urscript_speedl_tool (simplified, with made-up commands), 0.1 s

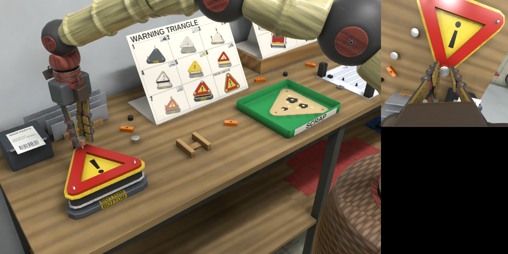R -301 599 859, 0 100 0, -57 0 -82, 24. Base. Camera 709, -1 55 83, 100 1 0

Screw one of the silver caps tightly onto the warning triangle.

speedl(in_tool([-0.001, 0.000, 0.024, 0.00, 0.00, 0.00]), a=5)
rq_move(220)
set_base([0.000, 0.000, 0.00])
